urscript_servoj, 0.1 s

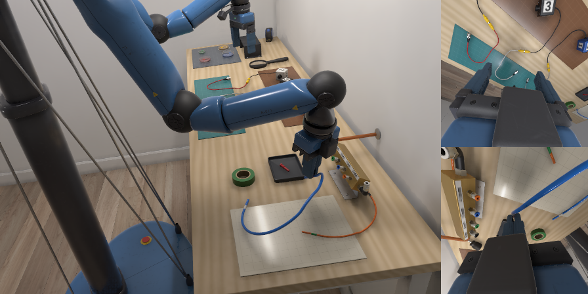R joints 45 20 87 7 -114 41, 411 -513 87, -1 17 -98, -99 -10 -1, 4. L joints -12 39 76 0 -115 12, 629 103 197, 0 0 -100, 0 -100 0, 94. Torso joints 714. Base. Camera -64 -1044 623, 36 76 -54, 86 -49 -11
servoj([0.7887, 0.3481, 1.5191, 0.1262, -1.9950, 0.7231]) # right
rq_move(244) # right
servoj([-0.2028, 0.6793, 1.3311, -0.0005, -2.0101, 0.2022]) # left
rq_move(0) # left
set_torso([0.714])
set_base([0.000, 0.000, 0.0000])

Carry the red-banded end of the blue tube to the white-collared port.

servoj([0.7535, 0.3148, 1.6391, 0.0277, -1.9748, 0.6450]) # right
rq_move(255) # right
set_base([0.000, 0.000, 0.0002])
